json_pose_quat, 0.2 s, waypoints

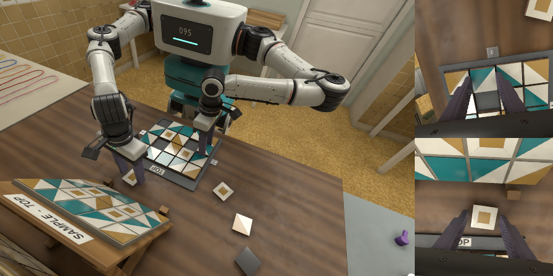R 562 46 23, 0 0 -100, -10 -99 0, 62. L 353 201 34, 0 0 -100, 100 0 0, 47. Base. Camera 792 361 555, -66 -24 -71, -42 90 9
{"right": {"position": [0.562, 0.046, 0.023], "rotation": [0.002, 0.999, -0.051, 0.000], "gripper": 0.062}, "left": {"position": [0.353, 0.201, 0.034], "rotation": [0.001, -0.707, -0.708, 0.000], "gripper": 0.047}, "base": [0.000, 0.000, 0.000]}

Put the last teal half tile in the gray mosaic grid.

{"right": {"position": [0.562, 0.046, 0.021], "rotation": [0.001, 0.999, -0.051, 0.001]}, "left": {"position": [0.353, 0.201, 0.032], "gripper": 0.037}}
